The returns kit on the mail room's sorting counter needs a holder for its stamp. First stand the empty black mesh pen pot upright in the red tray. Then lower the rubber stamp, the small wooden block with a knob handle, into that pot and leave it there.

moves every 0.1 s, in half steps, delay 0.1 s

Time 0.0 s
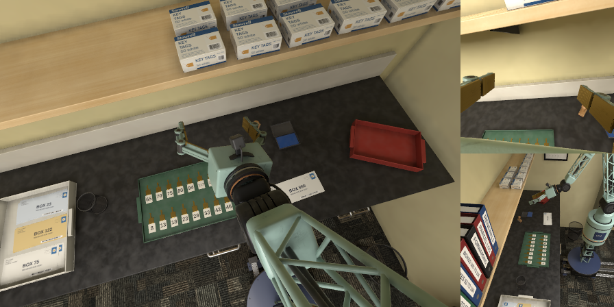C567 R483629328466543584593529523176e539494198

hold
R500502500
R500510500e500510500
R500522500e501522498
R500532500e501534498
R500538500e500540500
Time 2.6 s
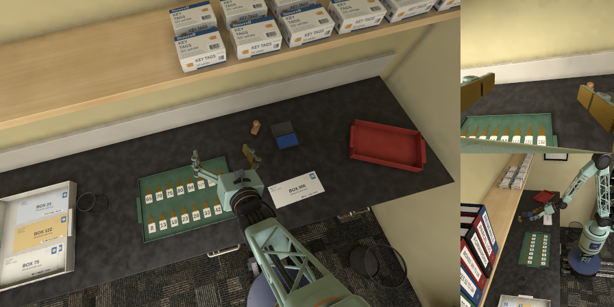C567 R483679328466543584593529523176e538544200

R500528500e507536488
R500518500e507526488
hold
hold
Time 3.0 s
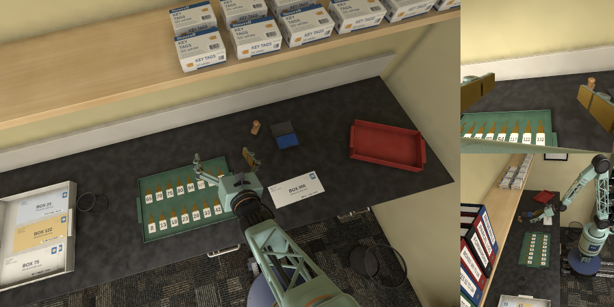C567 R483684328466543584593529523176e539549198

hold
hold
hold
R491502496498498499500
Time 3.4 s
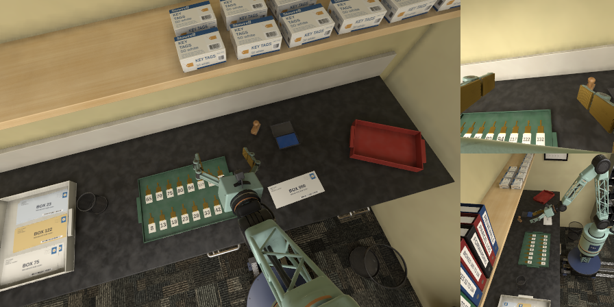C567 R483684328466543584593529523176e539549198

R479504492498496499496
R458506486496494499500
R439510481494490498491
R416512472491486496500
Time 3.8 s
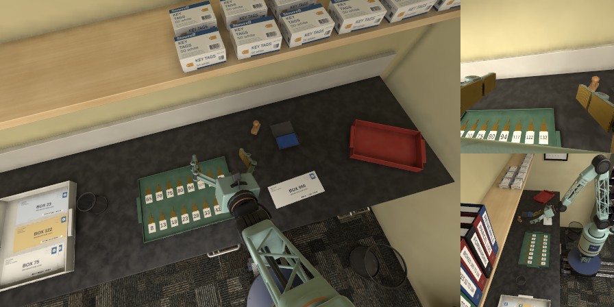C567 R477685326464545581592528526169e536549197

R400514466487482495495
R388516462485480494500
R385516460484478492495
R383516459484476492500
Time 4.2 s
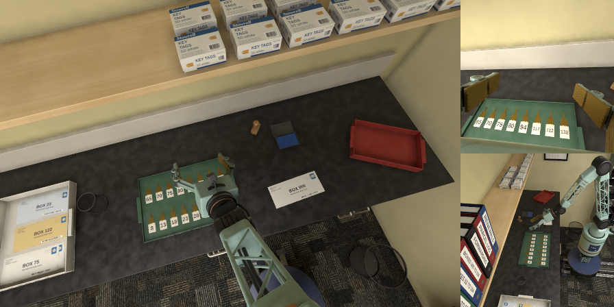C567 R452688318456555571590526535157e530550196

R380516461483478489494
R382518461483478489500
R383518459483478487495
R398514465487482489500
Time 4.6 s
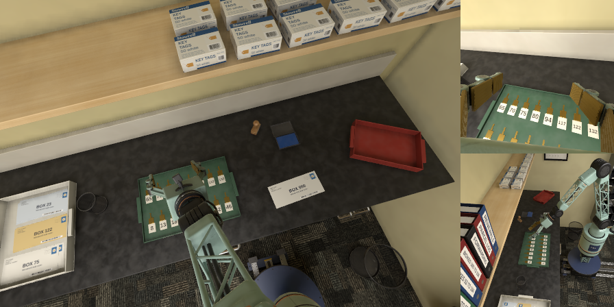C567 R427692310453567557587523545146e521552197

R405512468489484489500
R416512468491488490494
R420512467493490491500
R423514466495490492500
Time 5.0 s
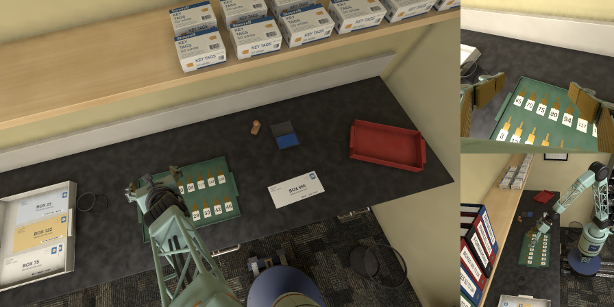C567 R412694306454575549584519550140e512556200

R430510471495490492500
R423514471495490492495
R402516465494488489500
R386518461493486485495
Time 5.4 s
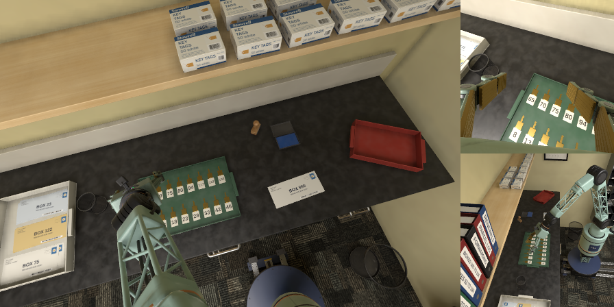C567 R393697299458581542582514556135e501560201

R382518461493486485500
R383516459495488485494
R384516462496488488500
R384518462498490489495
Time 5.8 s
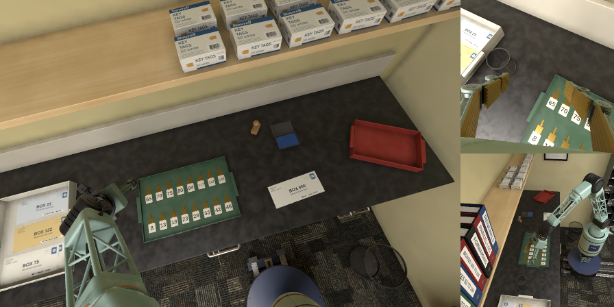C567 R367700291466588534578506562124e482570204

R389516466499490491500
R399514468501492496497
R418512475503494499500
R439508481502494501500
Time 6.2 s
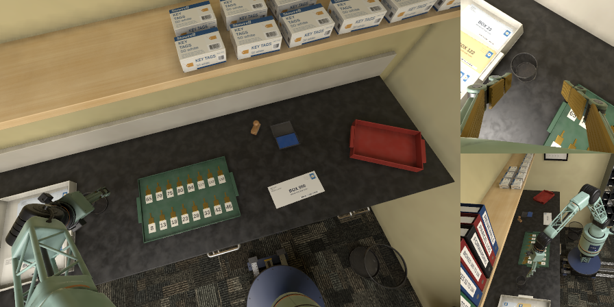C567 R348703285471590532575500566116e465582204

R460508487
R481502495501498503500
R492500499
hold
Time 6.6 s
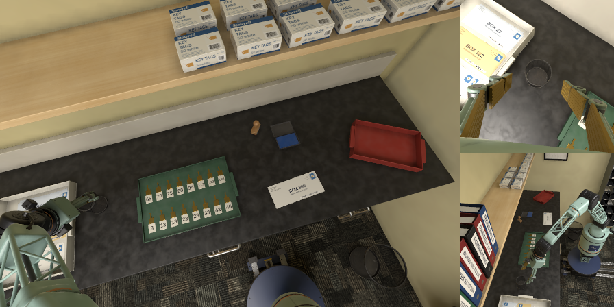C567 R340704282472590532574499567116e461585204

hold
hold
R499508504
R496516509
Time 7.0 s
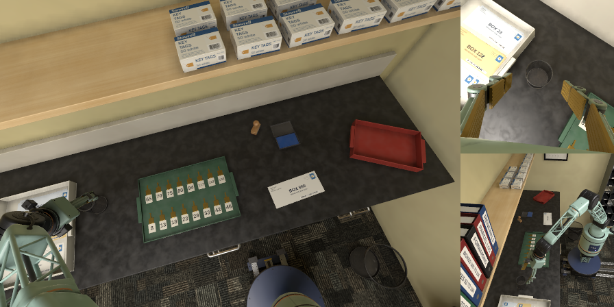C567 R340704282471590532574500568116e461585204

R490532515
R485546522
R481562527
R480568529
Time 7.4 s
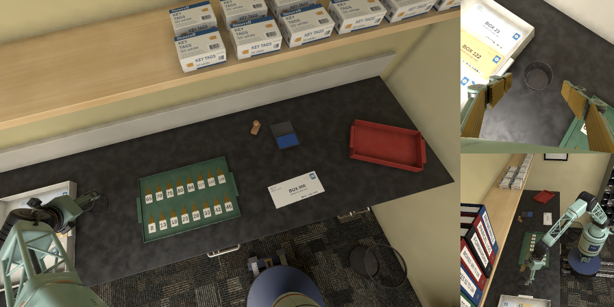C567 R337712286471590532574500568116e456591208

R481560523
R483548517
R489534513
R493522508
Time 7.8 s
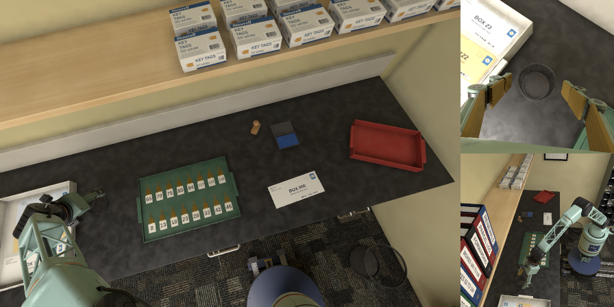C567 R333725291471590532574500568116e451598212

R497508503
hold
R500500500
hold
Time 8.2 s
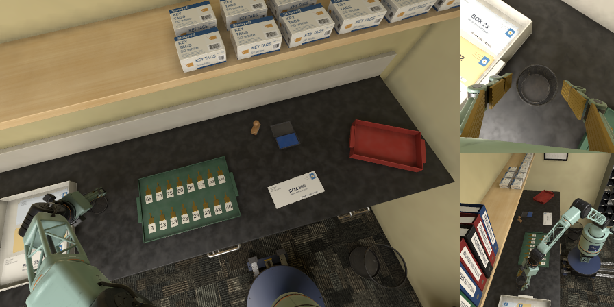C567 R333726291471590532574500568116e451599212

R500500500500500500460
R500500500500500500460
R500500500500500500460
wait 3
R500500500500500500460
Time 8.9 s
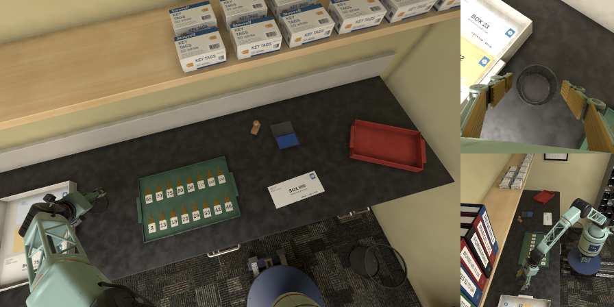C567 R333727291471590532574500568093e451599212

R500500500500500500473
hold
hold
R500498500
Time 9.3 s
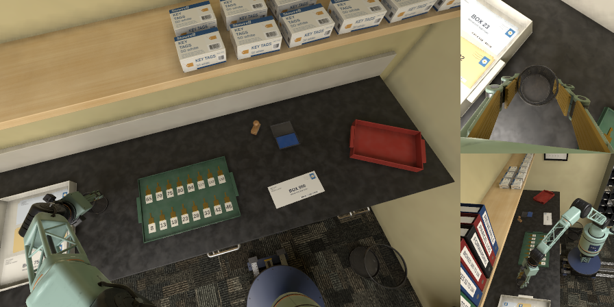C567 R333726291471590532574500568077e451599212

R500486500
R500470500
R503446499
R506428500
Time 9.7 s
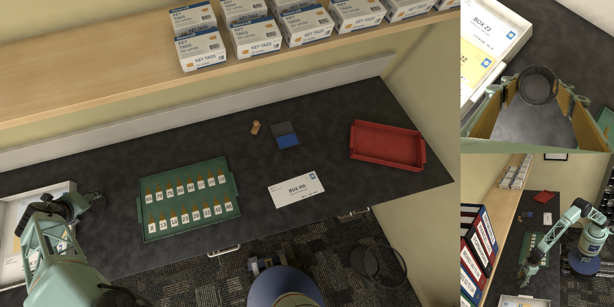C567 R333721291470590532574500568077e452597211

R532410506500502500500
R561408513500504500500
R595422519500508500500
R617446523498510499500
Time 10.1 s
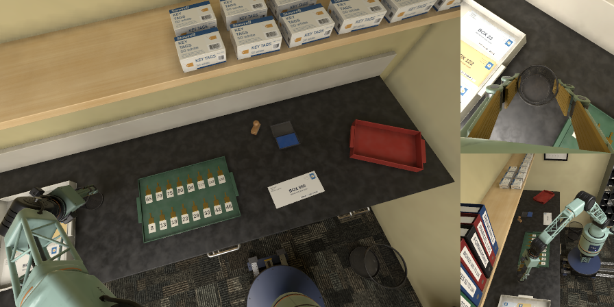C567 R345702294470589534576500565077e465584208

R629470528497512497500
R633482527498512495500
R634494525496514494500
R635498528496514494500
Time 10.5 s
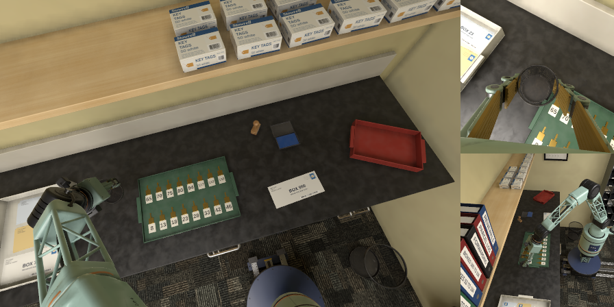C567 R373698299472589535581502559077e483571207

R635500528497514492500
R635502528497516492500
R636502526497516492500
R635502528496516494500
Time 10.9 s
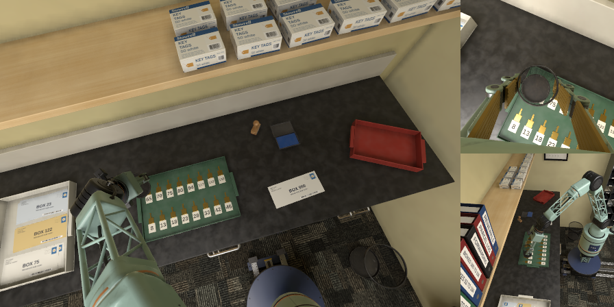C567 R402698304477590536586501551077e498563206

R635500528496518494500
R635500528496518494500
R635500528496518494500
R635500528498520495500
